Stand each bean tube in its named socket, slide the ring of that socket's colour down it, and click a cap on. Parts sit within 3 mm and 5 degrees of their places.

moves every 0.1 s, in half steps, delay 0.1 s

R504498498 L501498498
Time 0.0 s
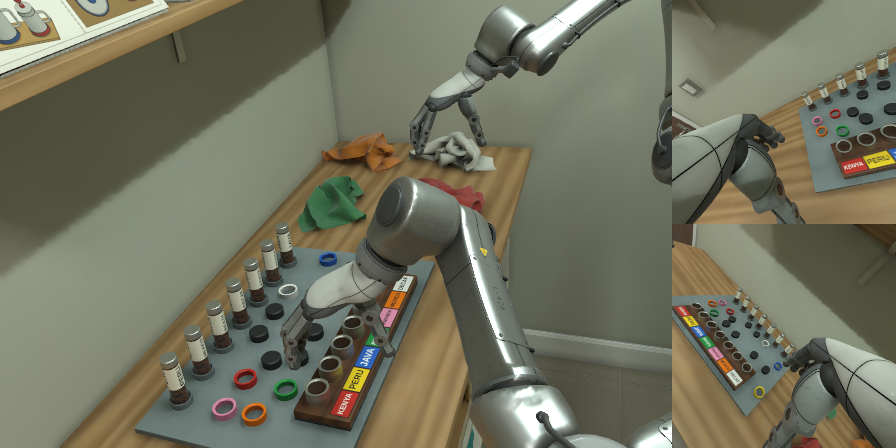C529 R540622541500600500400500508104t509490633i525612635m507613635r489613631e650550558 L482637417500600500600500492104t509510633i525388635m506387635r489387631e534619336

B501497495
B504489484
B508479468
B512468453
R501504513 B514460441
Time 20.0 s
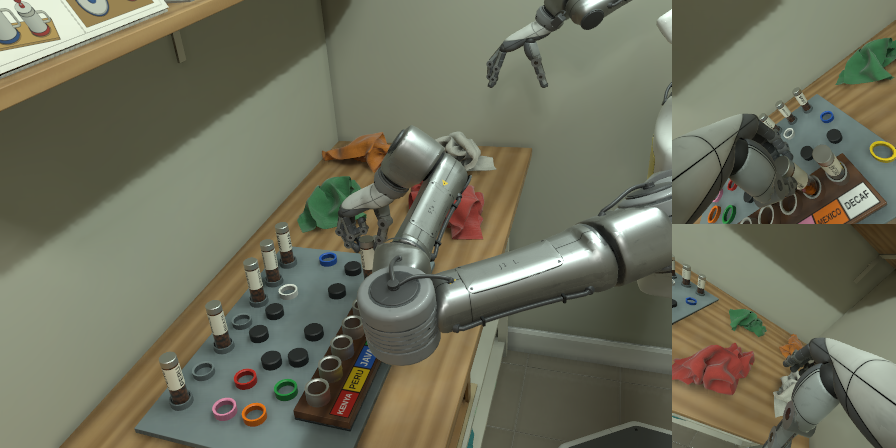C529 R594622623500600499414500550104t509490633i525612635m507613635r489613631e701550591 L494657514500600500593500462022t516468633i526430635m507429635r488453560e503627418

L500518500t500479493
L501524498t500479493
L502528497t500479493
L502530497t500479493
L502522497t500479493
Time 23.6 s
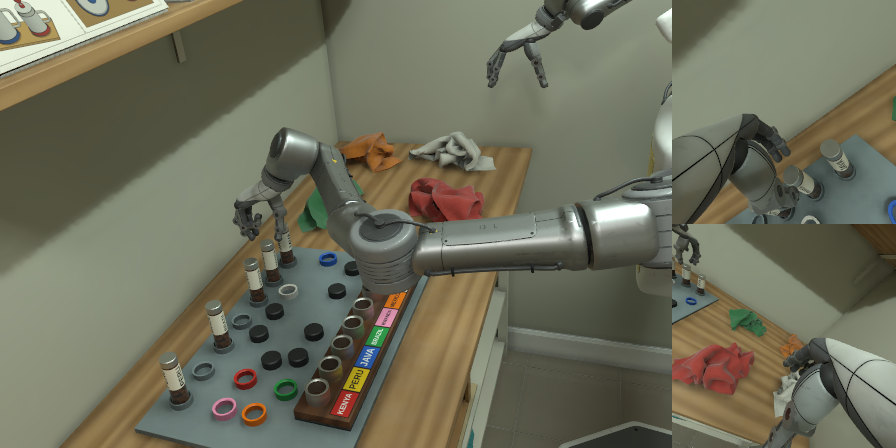C529 R594622623500600499414500550104t509490633i525612635m507613635r489613631e701550590 L440662546500600500592500462044t514479634i525419635m507419635r489456571e502625455

hold
L501520496t500499500i500501500m500501500
L499538494t501496500i500504500m500505500
L498540496t501492500i500508500m500508500
L500526497t502490500i500510500m500510500
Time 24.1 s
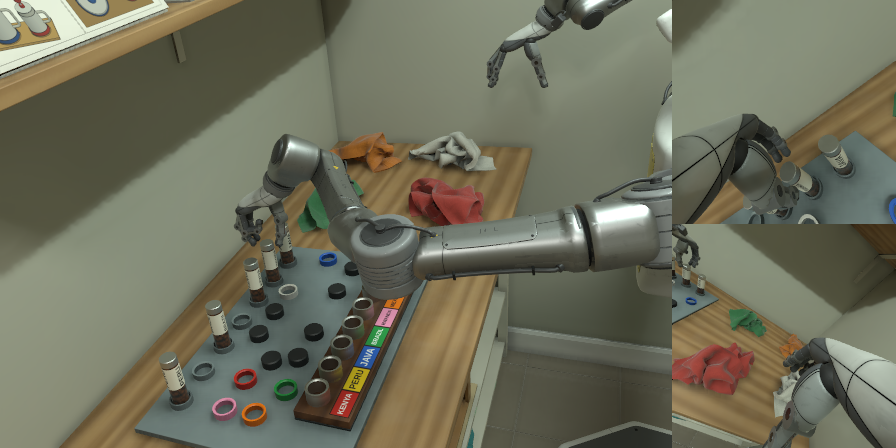C529 R594622623500600499414500550104t509490633i525612635m507613635r489613631e701550590 L440668545500600500593500462039t514477634i525422635m507422635r489456571e502629455

L502512497t501491501i500506500m500505500
Lt500498500i500504500m500505500
L501498498t500497499m500503499
Lt501483494i499509497m499509496r500500498
Lt503470489i498514495m499513494r500500497
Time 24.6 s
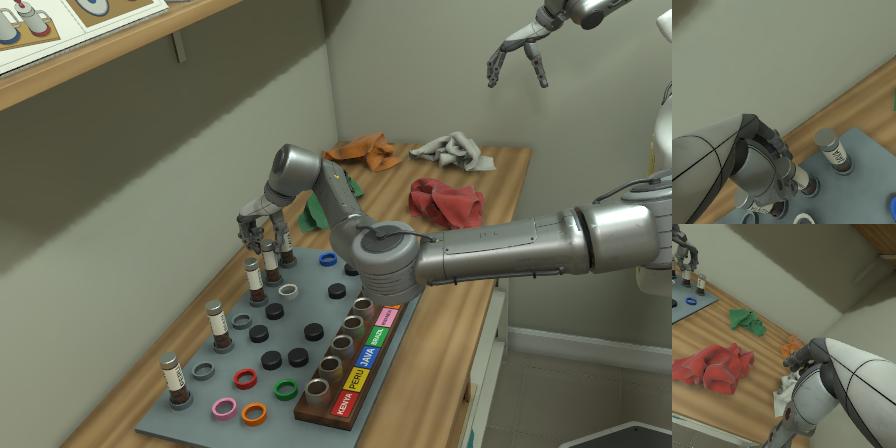C529 R594622623500600499414500550104t509490633i525612635m507613635r489613631e701550590 L440670545500600500593500462025t515471634i526429635m507430635r489456571e502630455

L502494497t503470488i498514495m499514494r500500497
L504480495t503470488i498516495m500515494r500500497
L507464490t503470489r500500497
L524458478t502472489r500500497
L544458460t502474490i497515495m499514494r500499497e492482447
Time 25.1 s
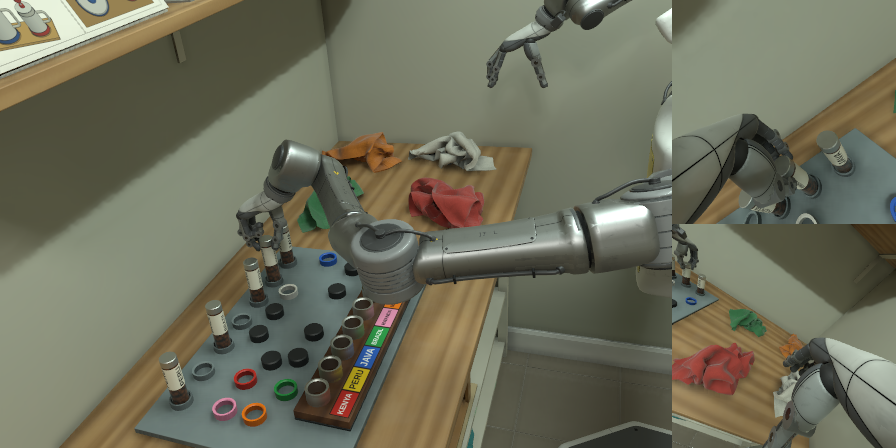C529 R594622623500600499414500550104t509490633i525612635m507613635r489613631e701550590 L440667545500600500593500462021t516468633i526430635m507431635r489456567e502629454

L560460445t502476491i498513496m499512495r500499497
L570462434t501477493i498512497m499511496r500499497
L577466428t501479493r500499497
L581470423t501480493i498511496m500510496
L584474422t501481494i498511497r500499498e506488420
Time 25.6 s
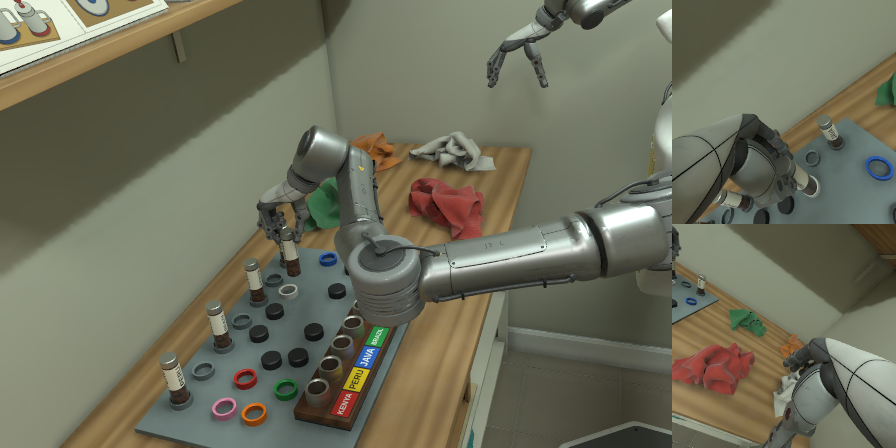C529 R594622623500600499414500550104t509490633i525612635m507613635r489613631e701550590 L458656529499600501593501462022t516468633i526430635m506431635r489455561e501626430

L585476423t501482495i498510497m500509497r500499499e509484423
L584484425t501481494e512484425
L581490425t501481494
L575500431t501481494
L565508441t501481495
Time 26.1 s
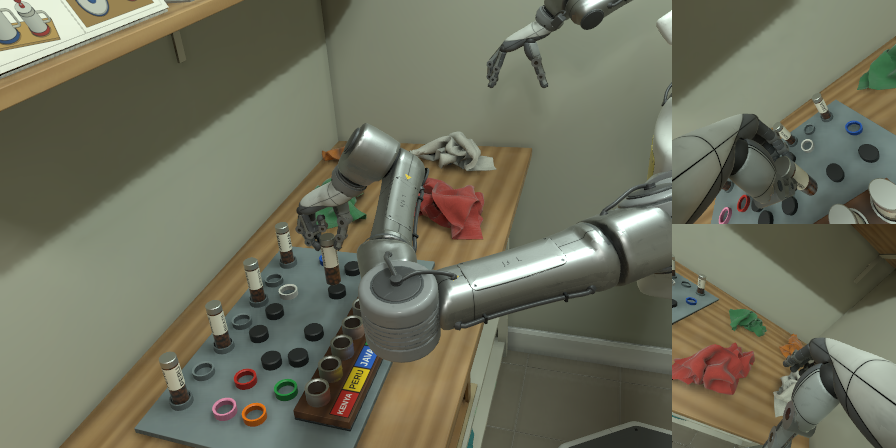C529 R594622623500600499414500550104t509490633i525612635m507613635r489613631e701551590 L479652509499600501592501462022t515469633i525430635m506431635r489454560e504623410

L550518455t501481495
L535524469t501481494
L519518484t501481494
Lt500482494
Lt500482494
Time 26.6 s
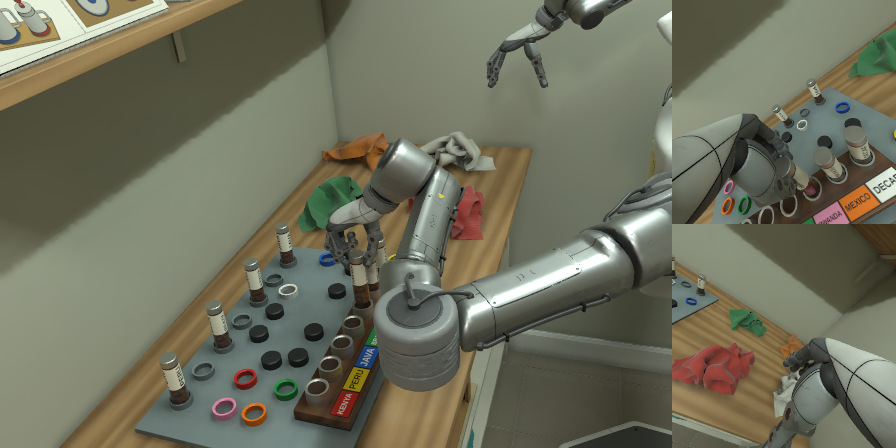C529 R594622623500600499414500550104t509490633i525612635m507613635r489613631e701551591 L488656501500600501593501462022t515469634i525430635m506431635r489454560e507624403

L501498498t500482494
Lt500482495
L500504497t500481494
L498510496t500481494
L500520497t500481494
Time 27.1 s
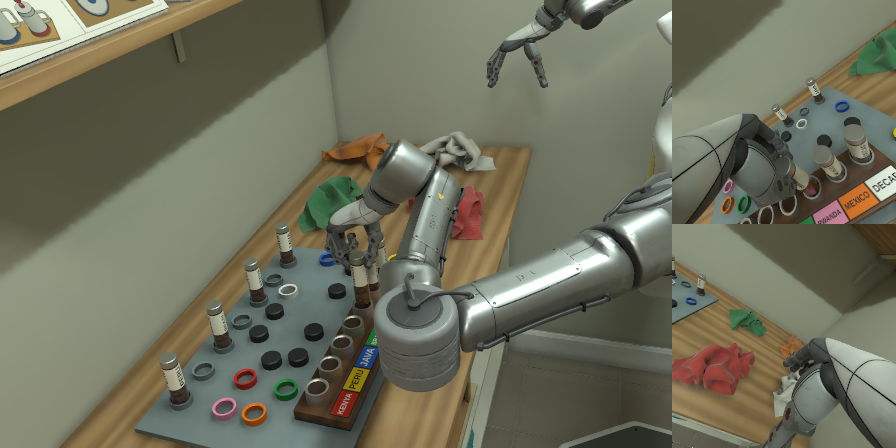C529 R594622623500600500414500550104t509490633i525612635m507613635r489613631e701551590 L488657501500600500593500462022t515469634i525430635m506431635r489454560e507624403

L501526498t500481494
L502528497t500481494
L502528497t500481494
L502516497t500481494
Lt500481494
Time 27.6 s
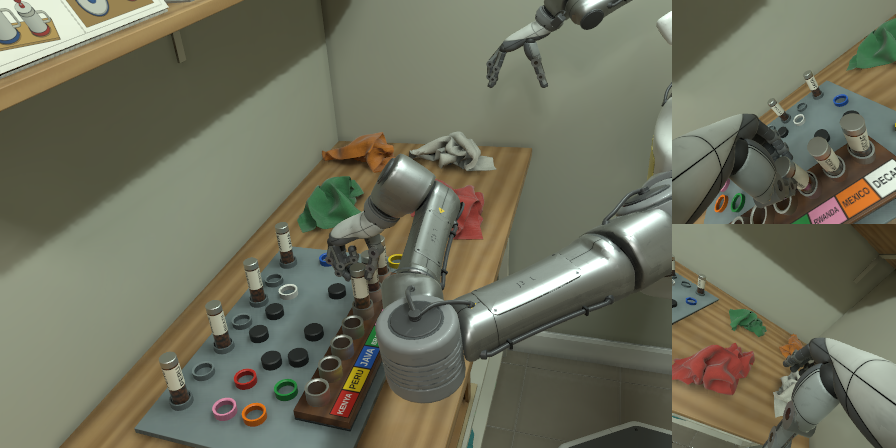C529 R594622623500600500414500550104t509490633i525612635m507613635r489613631e701551590 L488665500500600500593500462022t515469634i525430635m506431635r489454560e508629402

L503498500t500481494
Lt500481494
Lt500481494
Lt500481494
L501500498t500490498i499505499m500504499
L501502498t500501500i500501500m500501500
L501502498i500499500m500499500
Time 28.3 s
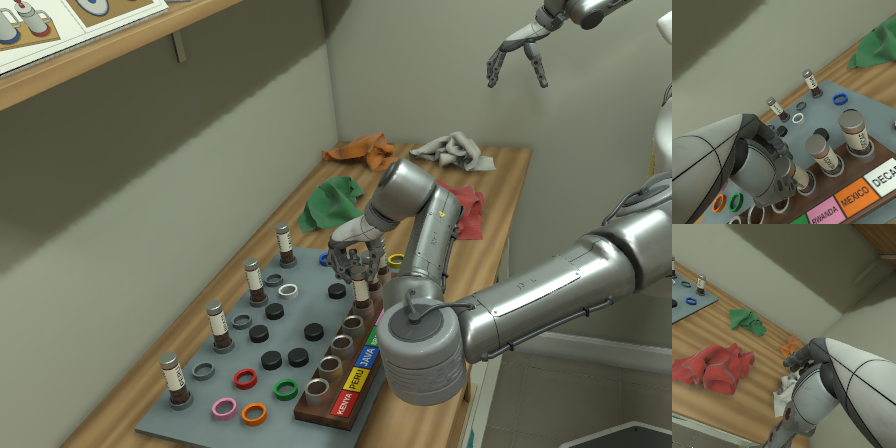C529 R594622623500600500414500550104t509490633i525612635m507613635r489613631e701551590 L488665500500600500593500462023t515469634i525430635m506431635r489454560e508629402

L501502498
Lt500500499i500499500m500499500
Li500499500m500499500
L502486497t499504500i500494500m500494500
L505462494t499509501i500491500m500491500r500502505
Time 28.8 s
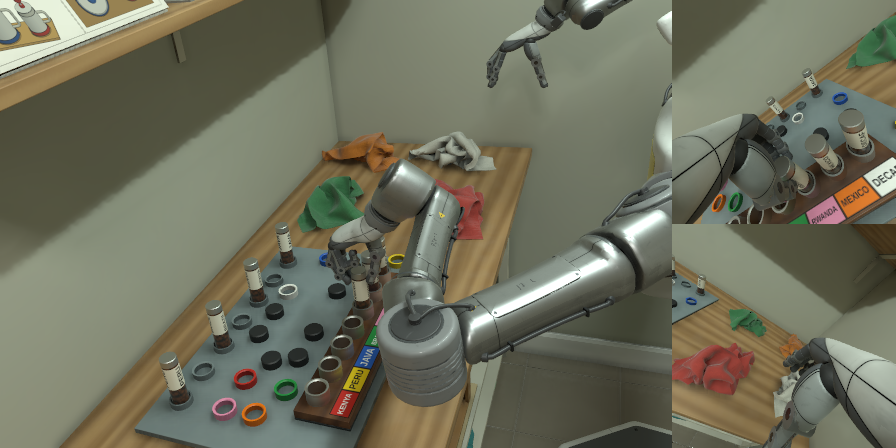C529 R594622623500600500414500550104t509490633i525612635m507613635r489613631e701551590 L488665500500600500593500462029t515472633i526427636m507428635r489454560e508629402

L492442484i500492500m500491500r500503507
L466434468t499504500m500495500r500503507
L437446461t500501500r500501506
L410462467r500500504e508466479
L393482477
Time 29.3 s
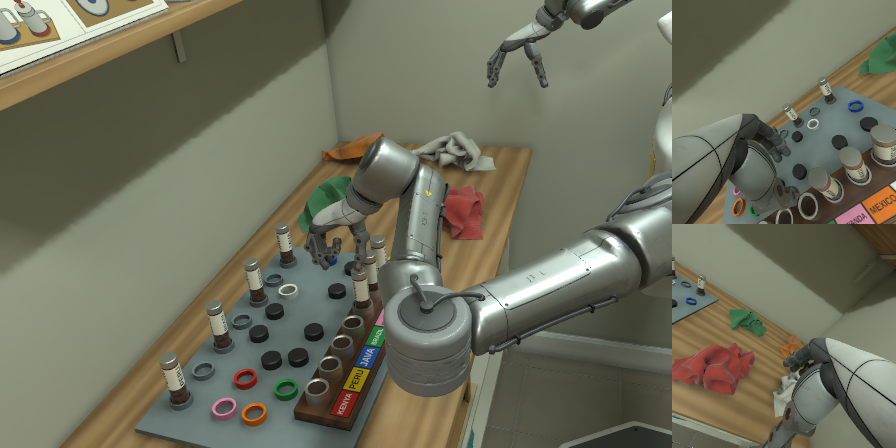C529 R594621623500600500414500550104t509490633i525612635m507613635r489613631e701551590 L476651494500600500592500462044t514480634i526419636m507419635r489457570e509619396

L388498488r500500501
L388510495r500500501
L388516498
L390522499
L390526502
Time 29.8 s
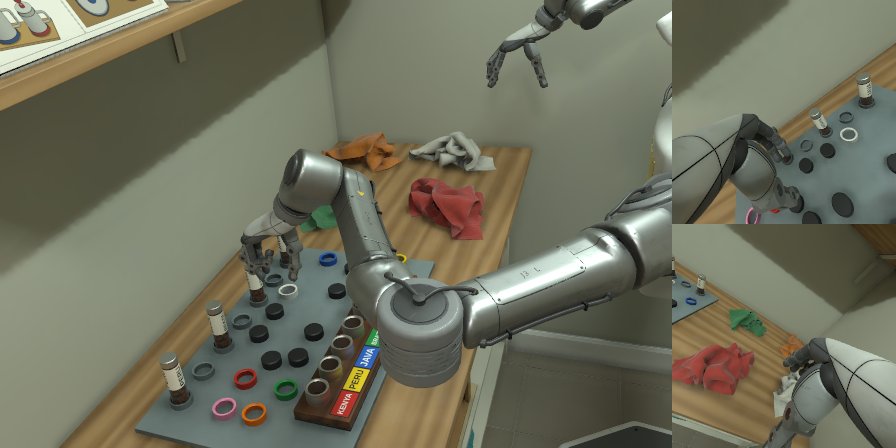C529 R594622623500600500414500550104t509490633i525612635m507613635r489613631e701551590 L446654492501600500592499462044t514480634i526419636m507419635r489457571e507621403

L392528503
L393530501
L407530502e484510560
L434528502
L464518501
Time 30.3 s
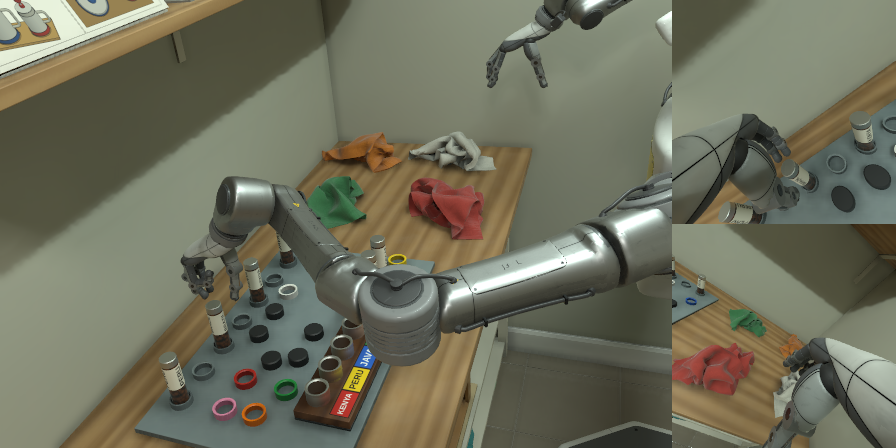C529 R593621623500600500414500550104t509490633i525612635m507613635r489613631e701551590 L422661493502600500592499462044t514480634i526419636m507419635r489457571e503624415

L487508501
hold
L503500500
hold
hold
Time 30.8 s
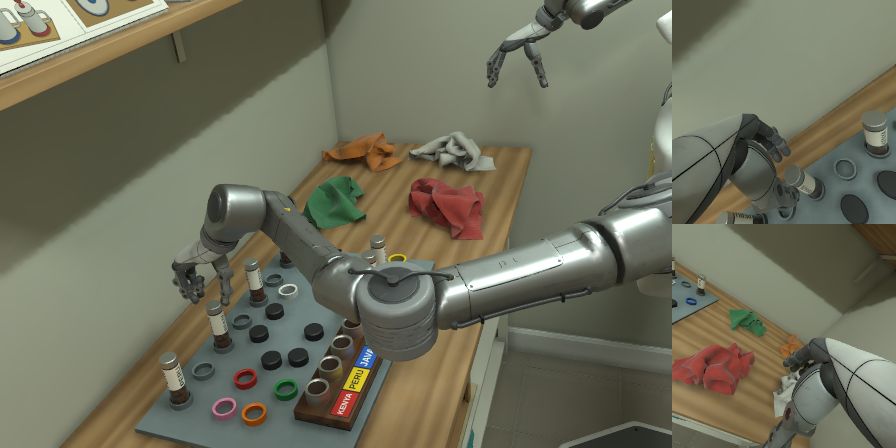C529 R594622623500600500414500550104t509490633i525612635m507613635r489613631e701551590 L419663493500600500593500462044t514480634i526419636m507419635r489457571e502625418

hold
L503498500
hold
L503498500
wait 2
L501518498t501496500i500504500m500504500
L501538498t501493500i500507500m500507500
L501540498t502490500i500510500m500510500
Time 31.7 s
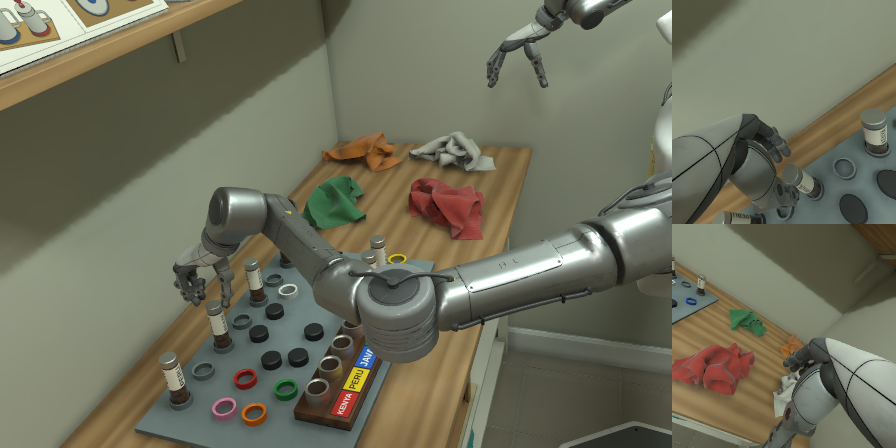C529 R594622623500600500414500550104t509490633i525612635m507613635r489613631e701551590 L419667493500600500593500462037t514476634i526423636m507423635r489457571e502627418

L503526500t502490500i500506500m500505500
L503512500t501497500i500506500m500505500
L503502500t500501500i500501500m500501500
Lt501489497i499508498m500507498r500500498
Lt502474491i498512496m500511495r500500497
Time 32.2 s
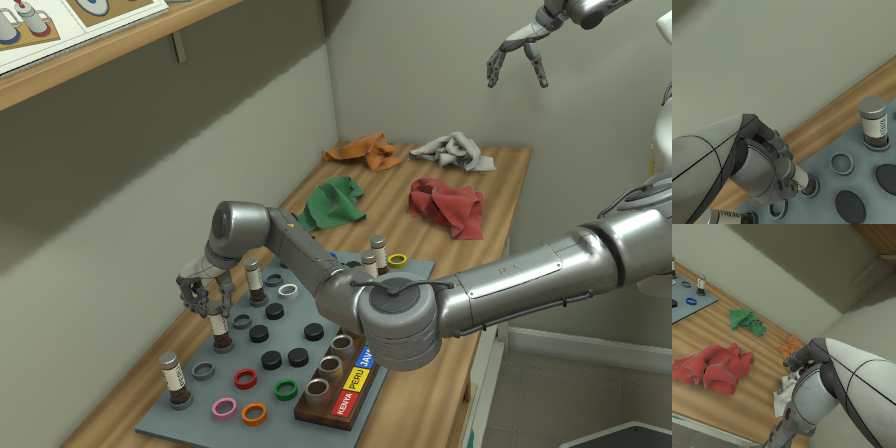C529 R594622623500600500414500550104t509490633i525612635m507613635r489613631e701551590 L419670493500600500593500462026t515471634i526429636m507429636r489457571e503629418

Lt503469489i498514495m500514494r500500497
L503494500t502473490m499512494r500500497
L506480499t502473491i498515496m499513495r500500497
L510466497t502475491i498514496m499512495r500500497
L531458495t502476492i498513496m500511496r500499497
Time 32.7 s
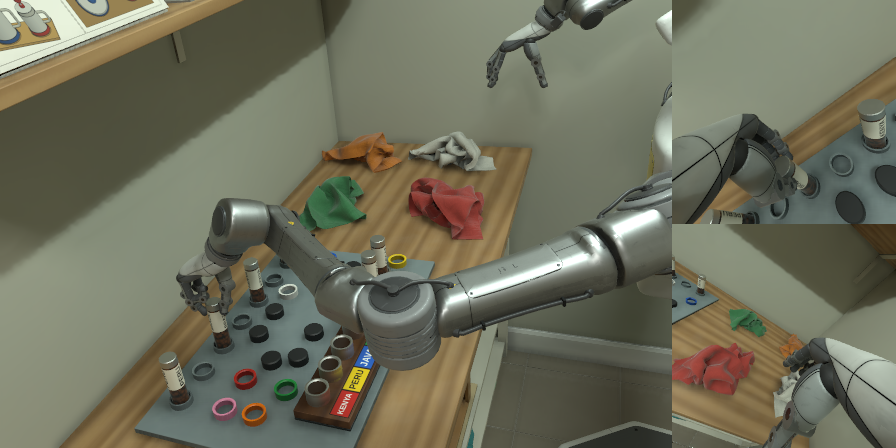C529 R594622623500600500414500550104t509490633i525612635m507613635r489613631e701551590 L419668493500600500592500462021t516468634i526430636m506431635r489457566e503629418

L555458493t502478493i498512496m500510496r500499497
L577460492t501480494i498511497m500509497r500499497
L590462491t501482495i498510497r500499497e514482451
L603466491t501483495m500508497e517476446
L609468490t501484495i499509497r500499499
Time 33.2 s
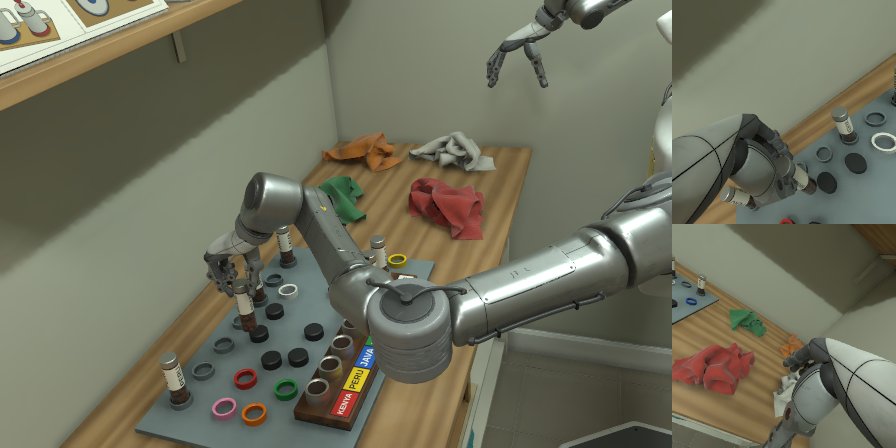C529 R594621623500600499414500550104t509490633i525612635m507613635r489613631e701550590 L439657491499600500593501462022t515469634i526430636m506431635r489455561e506623404

L613474491t501484495m500507497r500498499
L613476491t501484495
L611484489t501483495m500508497
L606488490t501481494i498510497
L596498490t501481494m500509497
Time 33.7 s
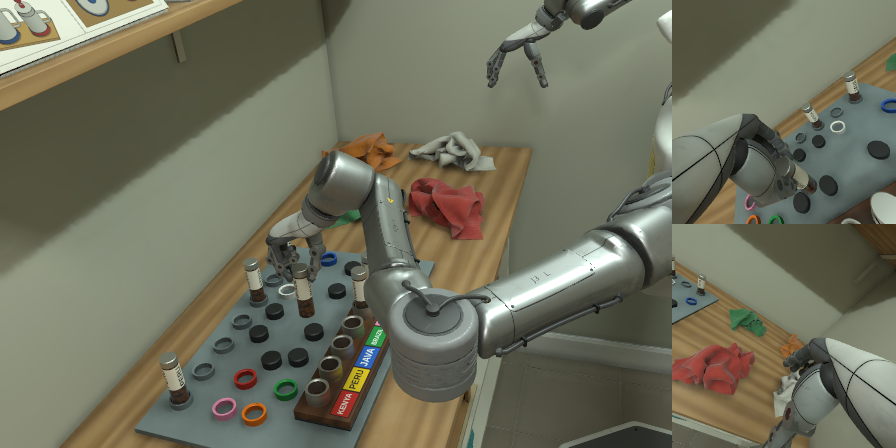C529 R594622623500600499414500550104t509490633i525612635m507613635r489613631e701550591 L468653489499600501593501462022t515469634i526431635m507431635r489453560e511619392

L585506492t501481494
L566518494t501481494
L548524495t501481494
L525516496t501481494
Lt501481494
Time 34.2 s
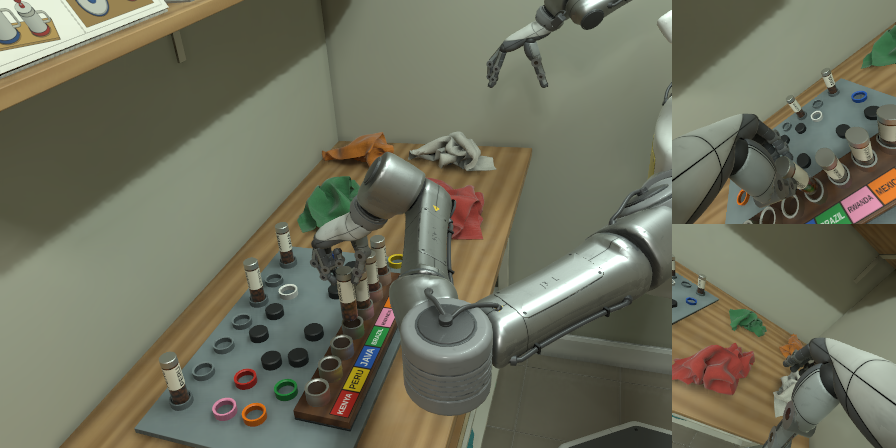C529 R594622623500600500414500550104t509490633i525612635m507613635r489613631e701550591 L483656487499600500593501462022t515469634i526431635m507431635r489453560e513620389

L503498500t501482494
Lt501482495m500508497
L503500500t501482495
L501506498t501481494
L498512499t501481494
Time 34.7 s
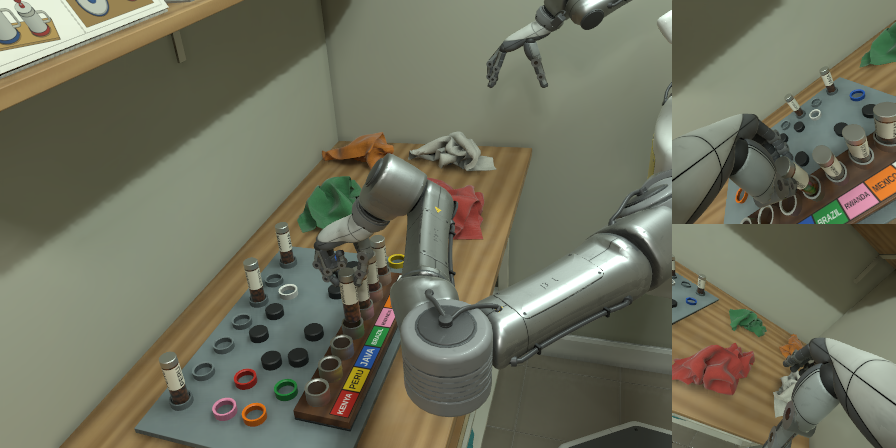C529 R594622623500600500414500550104t509490633i525612635m507613635r489613631e701550591 L483657487500600500593500462022t515469634i526431635m507431635r489453560e514621389

L498520499t501482495
L501526498t501482495e501508498
L504528498t501482495
L504526498t501482495
L503516500t501482495
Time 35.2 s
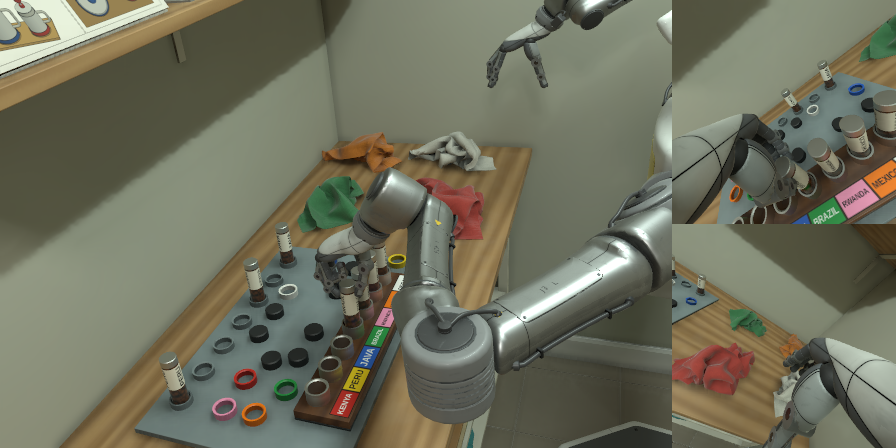C529 R594622623500600500414500550104t509490633i525612635m507613635r489613631e701550591 L483663487500600500593500462022t515469634i526431635m507431635r489453560e514622388

Lt501482495
Lt501482495
L501498498t501482495
Lt501486496i499507498m499506498
L501500498t500495499i500502499m500502499
L501502498t500501500i500499500m500499500
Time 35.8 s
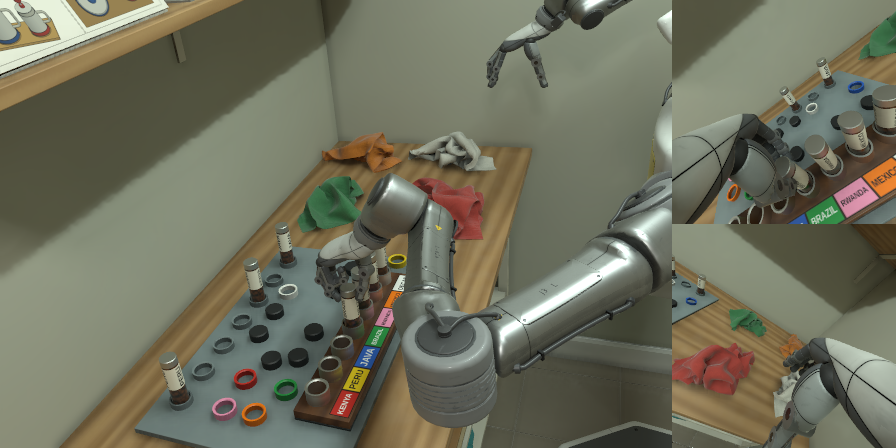C529 R594622623500600500414500550104t509490633i525612635m507613635r489613631e701550591 L483665487500600500593500462022t515469634i526431635m507431635r489453560e514624388

hold
Lt500501500i500499500m500499500
Li500499500m500499500
L503496500t500502500i500497500m500497500
L504474501t499507500i500493500m500493500r500501503
L507450507t499509500i500491500m500491500r500503506
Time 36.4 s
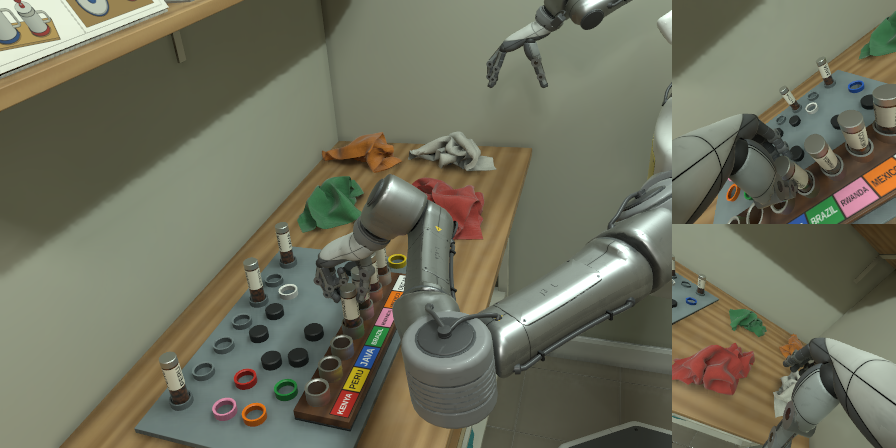C529 R594622623500600500414500550104t509490633i525612635m507613635r489613631e701550591 L483665487500600500593500462027t515472634i526428635m507428635r489453560e514624388

L508438533t499506500r500503507
L504440562r500502507
L487456587r500501505
L467474600
L455492603r500500502
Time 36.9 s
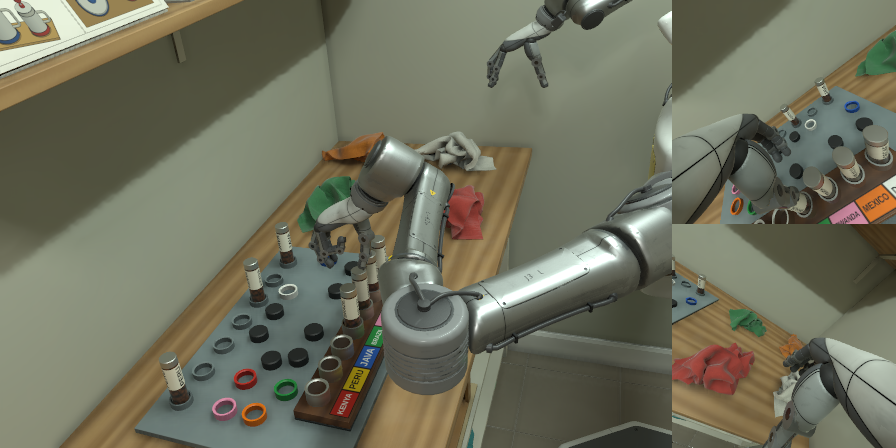C529 R594622623500600500414500550104t509490633i525612635m507613635r489613631e701550591 L482652502500600500592500462044t514480634i526419635m507419635r489457570e505622407

L448504598
L445510596e481512598
L444514595e487508597
L444516595e492508600
L444518595e498512602
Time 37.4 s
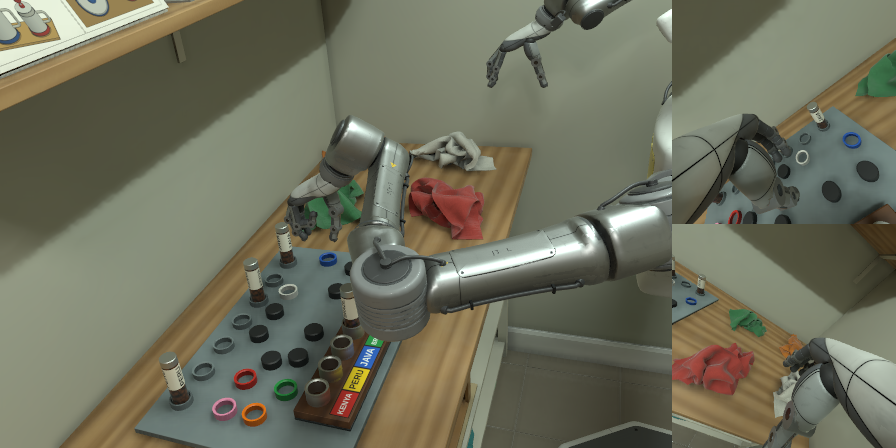C529 R594622623500600500414500550104t509490633i525612635m507613635r489613631e701550590 L468654528501600499592499462044t514480634i526419635m507419635r489457571e500624435

L442518594e503508601
L441520591e509502600
L443522592
L445522589
L458524568
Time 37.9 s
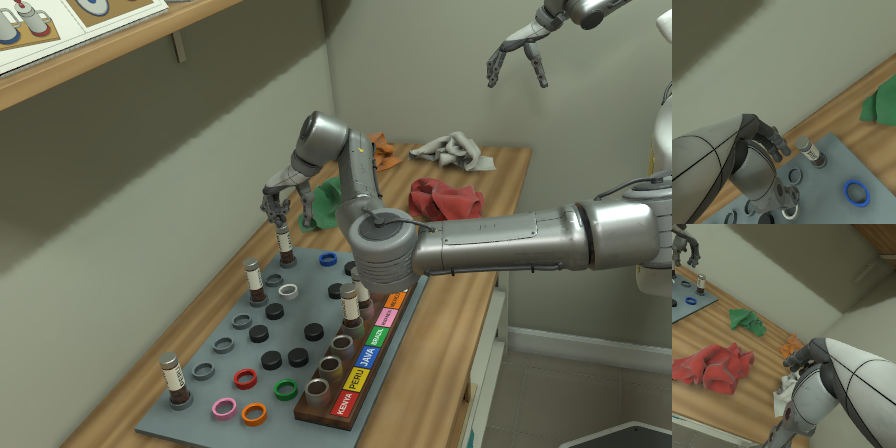C529 R594622623500600500414500550104t509490633i525612635m507613635r489613631e701550590 L453659554502600499592498462044t514480634i526419635m507419635r489457571e503624463

L471518543
L484510518
hold
hold
L498500496
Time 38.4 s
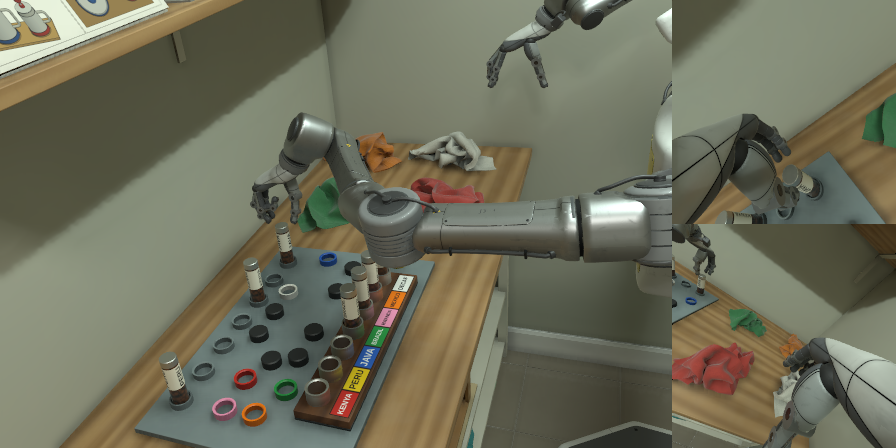C529 R594622623500600499414500550104t509490633i525612635m507613635r489613631e701550590 L448662563501600500592499462044t514480634i526419635m507419635r489457571e506624471

hold
hold
hold
hold
L502498494
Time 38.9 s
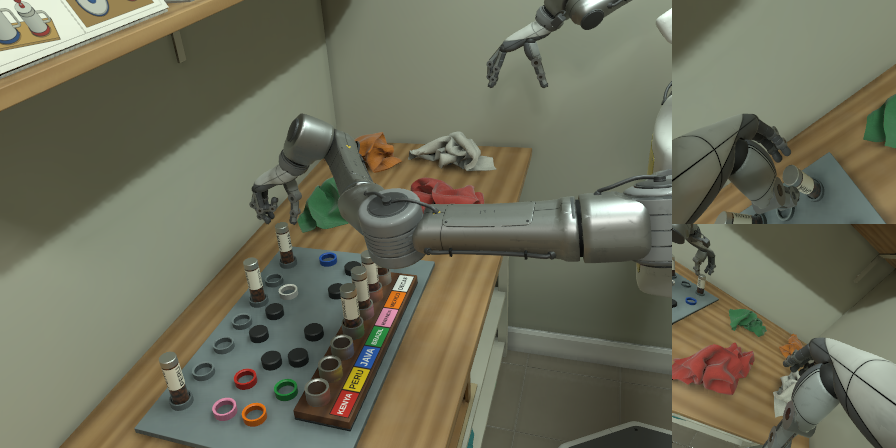C529 R594622623500600499414500550104t509490633i525612635m507613635r489613631e701550590 L447663563500600500593500462044t514480634i526419635m507419635r489457571e506625471

L500498493
hold
hold
hold
L501518498t501497500i499504500m500504500
L500538497t501493500i499507500m500507500
